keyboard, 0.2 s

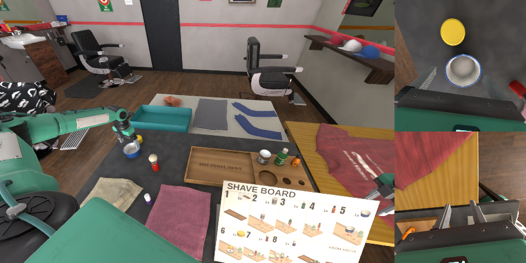R 648 560 235, 0 100 0, -6 0 -100, 45. L -392 625 610, 0 100 -1, 91 0 -42, 110. Base. Head 27 41. Camera 699, 0 66 75, 100 0 0

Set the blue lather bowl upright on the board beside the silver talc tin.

L> a3 f5 w2
